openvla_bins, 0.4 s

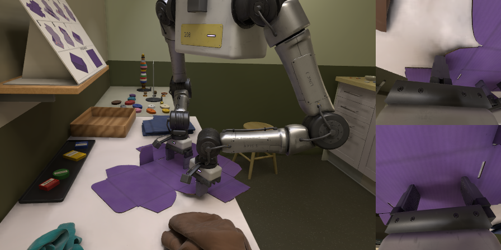R -38 145 1077, -4 94 33, -71 -26 66, 90. L 45 212 861, -10 91 39, -67 -35 65, 0. Base. Camera 507, 4 -94 -33

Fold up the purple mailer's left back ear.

128 128 128 128 128 128 245 124 110 127 160 119 156 0 128 128 128
